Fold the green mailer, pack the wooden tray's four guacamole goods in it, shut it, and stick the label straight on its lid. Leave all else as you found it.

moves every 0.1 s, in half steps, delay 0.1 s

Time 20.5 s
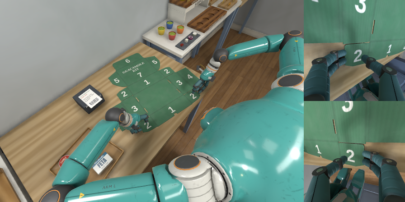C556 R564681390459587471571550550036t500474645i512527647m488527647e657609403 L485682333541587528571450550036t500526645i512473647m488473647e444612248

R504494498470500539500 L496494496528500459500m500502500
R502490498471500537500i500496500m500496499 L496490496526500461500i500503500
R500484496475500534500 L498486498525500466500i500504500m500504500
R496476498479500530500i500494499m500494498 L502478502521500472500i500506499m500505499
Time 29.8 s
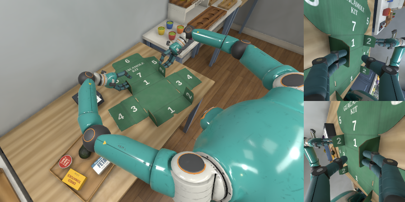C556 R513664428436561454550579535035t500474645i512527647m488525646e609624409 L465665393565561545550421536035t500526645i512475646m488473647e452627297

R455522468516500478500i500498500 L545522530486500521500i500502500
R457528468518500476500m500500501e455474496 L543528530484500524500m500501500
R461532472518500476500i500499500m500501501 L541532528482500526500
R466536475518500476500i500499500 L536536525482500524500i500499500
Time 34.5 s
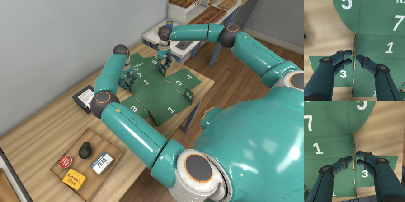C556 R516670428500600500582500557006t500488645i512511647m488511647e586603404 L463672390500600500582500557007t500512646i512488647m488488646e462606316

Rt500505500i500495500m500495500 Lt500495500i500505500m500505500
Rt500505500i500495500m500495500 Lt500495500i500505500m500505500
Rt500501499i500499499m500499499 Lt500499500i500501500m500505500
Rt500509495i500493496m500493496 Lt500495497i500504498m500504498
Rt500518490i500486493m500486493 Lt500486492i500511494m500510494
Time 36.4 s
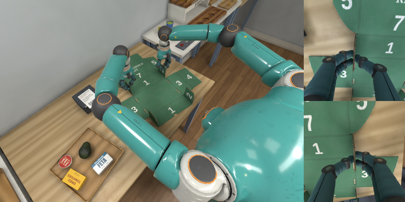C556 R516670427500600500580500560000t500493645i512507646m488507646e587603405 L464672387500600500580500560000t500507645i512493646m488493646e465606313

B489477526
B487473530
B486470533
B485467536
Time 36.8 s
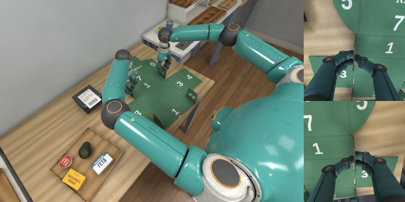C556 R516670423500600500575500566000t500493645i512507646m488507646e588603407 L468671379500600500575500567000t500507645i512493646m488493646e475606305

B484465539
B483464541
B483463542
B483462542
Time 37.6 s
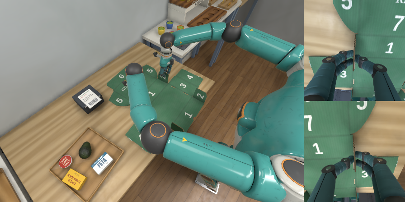C556 R518670412500600500556500583000t500493645i512507646m488507646e592603414 L482671357500600500556500583000t500507645i512493646m488493646e507606287

B487470533
B488474529
B489478525
B491482520
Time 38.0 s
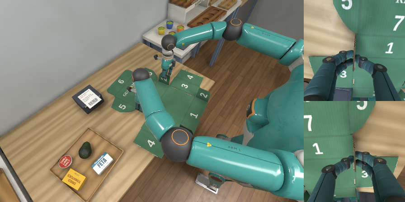C556 R519670408500600500548500588000t500493645i512507646m488507646e592603417 L489671351500600500548500588000t500507645i512493646m488493646e520606283

B494487515
B496492510
B498496505
hold
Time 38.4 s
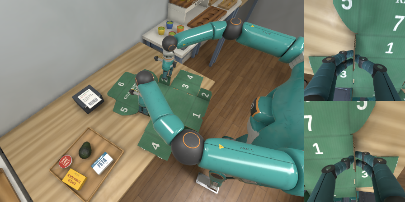C556 R520670407500600500545500589000t500493645i512507646m488507646e593603418 L491671348500600500545500589000t500507645i512493646m488493646e524606282

hold
Rt500518490i500485493m500485493
Rt500508496i500494497m500494497
Rt500499500i500501500m500501500
Rt500498500i500502500m500502500
Rt500497500i500503500m500503500
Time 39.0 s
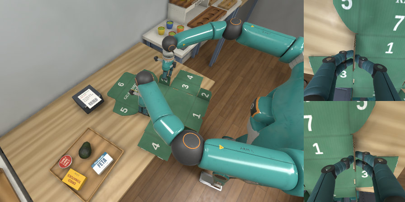C556 R519670407500600500545500589001t500491645i512509646m488509646e593603418 L491671348500600500545500589000t500507645i512493646m488493646e524606282

Rt500496500i500504500m500504500
hold
Rt500497500
R500498500t500497500i500502500m500503500
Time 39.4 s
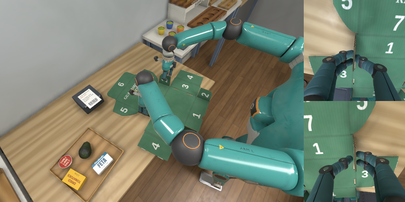C556 R519670407500600500545500589008t500487645i512513646m488512646e593603418 L491671348500600500545500589000t500507645i512493646m488493646e524606282

R504478498t500489500i500510500m500511500
R510454495t500481500i500519500m500519500
R517452466502500504500t500478500i500522500m500522500
R526466431503500506500
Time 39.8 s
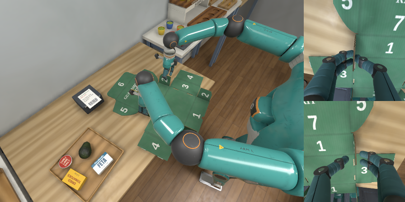C556 R521663404499600501546500589041t500470645i512528646m488528647e594598420 L491671348500600500545500589000t500507645i512493646m488493646e524606282

R531486403505500510500i500509500
R532504387505500512500
R533520380505500510500
R530528387505500510500
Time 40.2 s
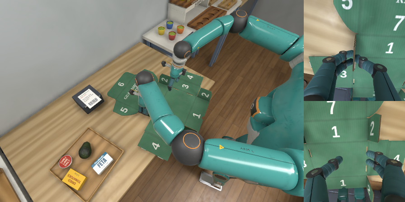C556 R527662383492600504545500589057t500462645i512536646m488537646e595595420 L491671348500600500545500589000t500507645i512493646m488493646e524606282

R523550420503500508500
R512572457500500504500
R506580483
R502572496
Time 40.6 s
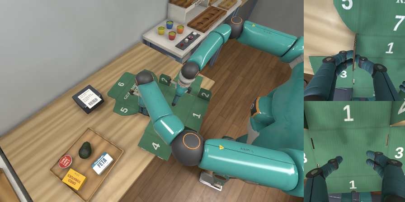C556 R531676368488599506545500589057t500462645i512536646m488537646e590602415 L491671348500600500545500589000t500507645i512493646m488493646e524606282

R500554500
R500536500
R500520500 L508496497507500513500
L517492492515500531500t500479488m500517491
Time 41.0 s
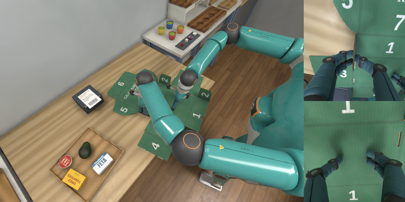C556 R531683368488599507545500589058t500463645i512537646m488538645e589606414 L492671348496600502545500589000t500507645i512493646m488493646e524606279

Rt500499501m500498502 L523492488520500540500
L527494489522500542500
L529496489522500540500
Rt500498501m500497502 L529498489522500540500
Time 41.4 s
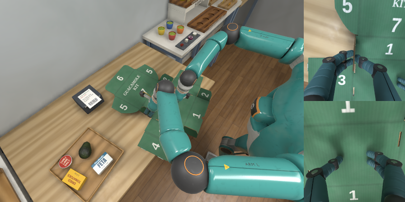C556 R531683368488599506545500589057t500463645i512537646m488538646e589606414 L496671346465592517545501589000t500507645i512493646m488493646e523603263

L529502489522500542500
R500520504t500498501m500497502 L531506489522500542500
L531510489520500538500
Rm500497502 L531514489517500533500
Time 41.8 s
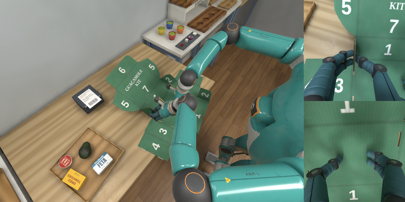C556 R531683368488599506545500589058t500462645i512537646m488538646e589606414 L502671343440574530545501589000t500507645i512493646m488493645e523608256

Rt500498501 L529518489512500519500
Rm500497502 L529522487504498504500
L525524488497498490500
Rm500497502 L523528488490498481500
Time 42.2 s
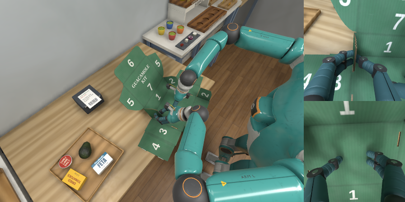C556 R531683368488599507545499589058t500462646i512537646m488537646e589606414 L507674341434568533544499590000t500507645i512493645m488493646e523612254

L521532488485498471500
Rt500498500 L517536490483500465500e499484506
L511536493483500463500
L508536495483500465500
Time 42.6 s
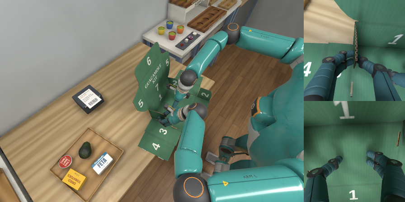C556 R531683368488599507545499589058t500462646i512537646m488537647e589606413 L512678339450583526543498590000t500507645i512493645m488493646e523609255

L504528498486500475500
R500520502498500502500
L498512500
hold
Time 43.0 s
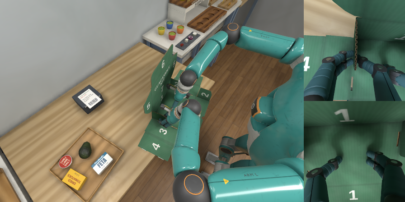C556 R531683368488599507545499589058t500461646i512537646m488537647e589606413 L513681339458588521542498591000t500507645i512493645m488493646e523609256

Rt500496500i500503500m500501502
R500500502t500491500i500507500m500507502
R504474502498506500500t500489500i500507500m500508502 L498510500
R522456496498532502500t500495500m500509501e507466511
R545454488498562502500t500500499m500503499e507462509 L498508500498500496500
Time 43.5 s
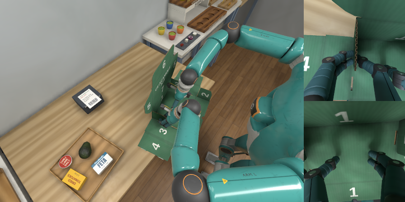C556 R533677367488599508554500584074t500452646i512543646m488544649e590602415 L512681339458588521542498591000t500507645i512493645m488493646e523609256

R562468480498580500500t500502500m500501498e507472505
R564476480498588502500t500502500m500499498 Li500516493
R566488478499588508500
R566498476498588516500
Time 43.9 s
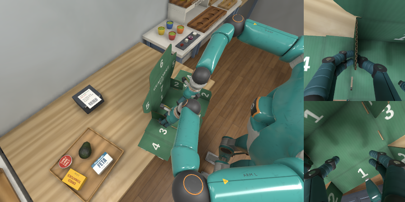C556 R547672363492599512593503537072t500455645i512544646m488544647e591597416 L512680339458588521542498591000t500507645i512493645m488493646e523609256

R566504476494584527500e507514513
R566514474491580533500e510558521
R560526476487574535500e509580515
R552536479483568536500
